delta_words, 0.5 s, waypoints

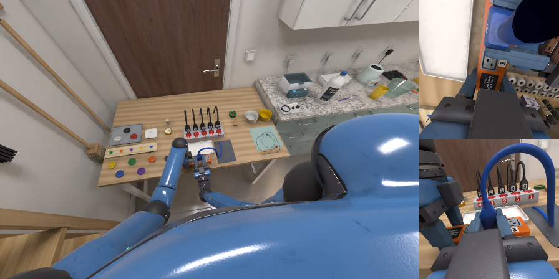R -65 804 386, -20 -2 98, 98 -1 20, 33. L -150 836 364, -1 100 0, 21 0 -98, 50. Camera 870, 0 84 54, 100 0 0

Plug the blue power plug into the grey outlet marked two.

R left 1 down 10 away 1 tipnear 1 close 33 L left 1 down 7 near 1 tipleft 1 close 10
